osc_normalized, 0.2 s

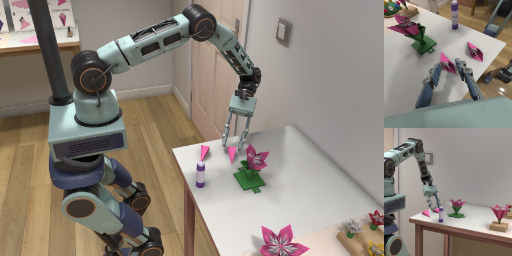R 482 -80 33, -49 -61 -62, -81 58 9, 46. Base. Camera 38 -887 725, 27 78 -57, 95 -32 1

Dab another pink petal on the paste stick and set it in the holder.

[-0.010, -0.013, -0.032, 0.010, 0.000, 0.000, 0.33, 0.000, 0.000, 0.000]
